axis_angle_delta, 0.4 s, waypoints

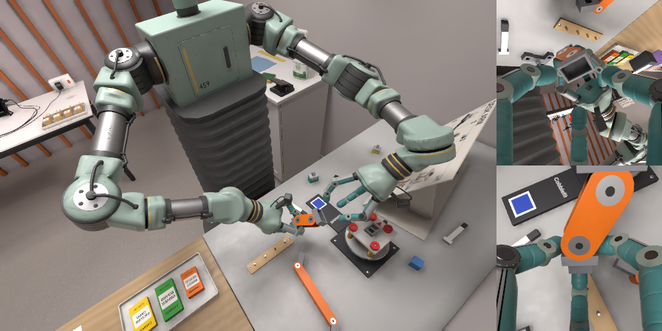R 495 -26 99, 31 64 -70, 61 -70 -37, 31, tips 0 -24 146, 21 13 146, -19 12 145. L 564 57 199, -30 -64 -71, 90 -43 0, 51, tips 0 33 146, 29 -17 146, -29 -17 147. Base. Camera 742 -256 725, -63 30 -72, 55 82 -14

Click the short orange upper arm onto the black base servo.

right position: 0.0 0.0 0.0; rotation: -0.89 -0.47 0.00 0.1; gripper: 1.7; thumb: 0.0 2.0 -0.9; index: -2.5 -1.5 -1.5; middle: 2.4 -1.4 -1.4
left position: -1.3 -2.7 -3.2; rotation: -1.00 -0.05 0.04 0.8; gripper: 5.1; thumb: 0.0 0.0 0.0; index: 0.0 0.0 0.0; middle: 0.0 0.0 0.0
base: 0.0 0.0 0.0
